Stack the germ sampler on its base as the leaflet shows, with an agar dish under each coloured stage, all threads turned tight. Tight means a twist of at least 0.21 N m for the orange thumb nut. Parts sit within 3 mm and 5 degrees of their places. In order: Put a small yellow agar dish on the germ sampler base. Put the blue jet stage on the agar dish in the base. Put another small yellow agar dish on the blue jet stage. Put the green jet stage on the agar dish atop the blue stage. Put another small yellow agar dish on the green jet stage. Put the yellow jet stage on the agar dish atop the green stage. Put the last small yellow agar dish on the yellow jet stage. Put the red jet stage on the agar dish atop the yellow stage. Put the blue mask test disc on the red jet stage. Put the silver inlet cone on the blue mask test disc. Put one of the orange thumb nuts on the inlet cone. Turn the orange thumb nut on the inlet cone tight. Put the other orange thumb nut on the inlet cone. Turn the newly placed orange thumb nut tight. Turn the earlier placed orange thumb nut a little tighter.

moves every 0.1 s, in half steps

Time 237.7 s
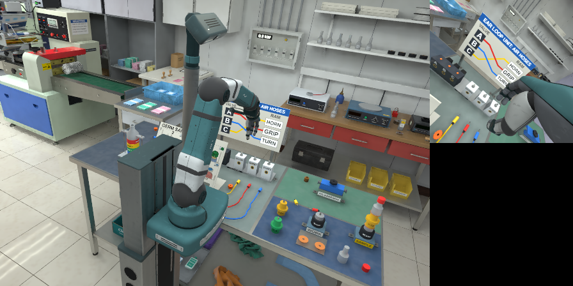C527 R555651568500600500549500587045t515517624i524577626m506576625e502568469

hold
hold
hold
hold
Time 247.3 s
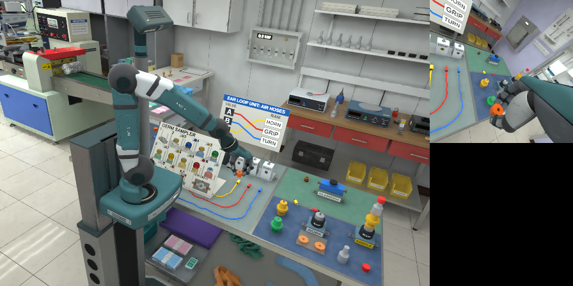C527 R532658496500600500598500520019t515527624i524561626m506561625e428564472

B424500501
Rt503516496i498489496m500496499 B424500501
B424500501
B425500501
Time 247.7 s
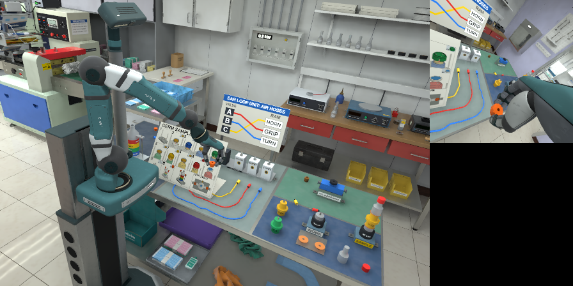C527 R504658511501600500598499520019t515527624i524561626m506561625e400564486

B426500501
B428500501
B431500501
B435500501
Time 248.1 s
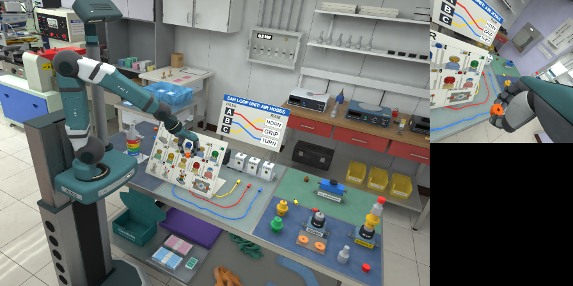C527 R477658525501600500598499520019t515527624i524561626m506561625e373564500

B439500500
B444500500
B449500500
B455500501
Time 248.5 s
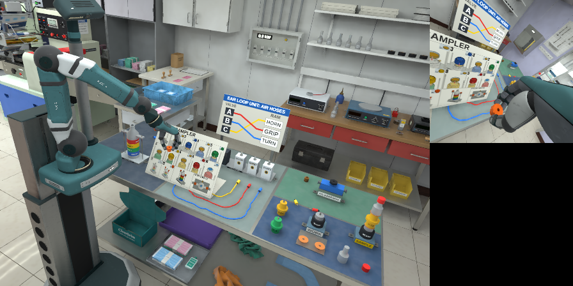C527 R456658536501600500598499520019t515527624i524561626m506561625e352564511

B461500501
B467500501
B474500500
B481500500
